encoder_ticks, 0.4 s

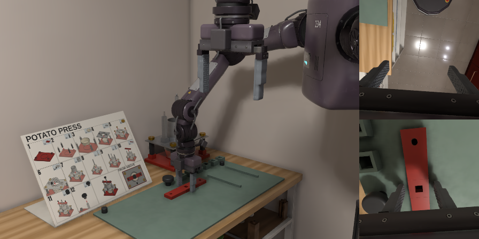R joints 74 40 -121 77 -47 -3 81, 469 -275 23, 0 0 -100, -75 67 0, 54. L joints 167 51 -143 123 -82 41 -165, 377 279 482, 0 0 -100, -78 62 0, 110. Torso joints 927. Base. Camera 452 989 615, 3 -97 -26, -100 -3 -1
2894,2501,668,2923,1512,2010,2970,54,3948,2631,416,3451,1120,2515,173,110,927,0,0,2048

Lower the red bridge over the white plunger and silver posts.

2895,2501,668,2923,1511,2011,2970,14,3948,2631,416,3450,1120,2515,173,110,927,0,0,2048
